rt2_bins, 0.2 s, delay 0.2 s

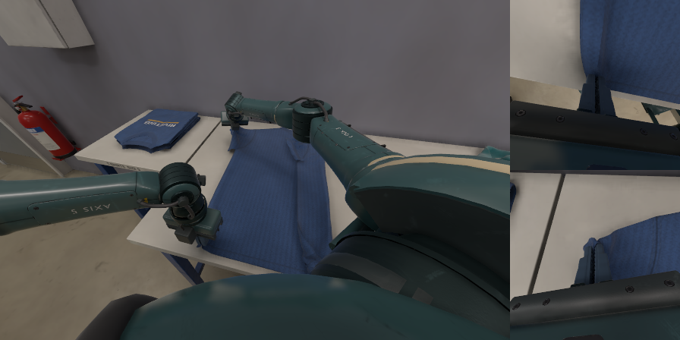R 743 -389 878, 61 -25 -75, -43 -90 -5, 4. L 334 -53 850, 1 2 -100, -76 -65 -2, 3. Base. Head -36 43. Camera 97 -48 1276, 59 -43 -68, -58 -81 0

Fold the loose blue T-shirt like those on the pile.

0 115 117 141 134 129 120 255 122 123 134 130 126 128 255 128 128 128 128 128
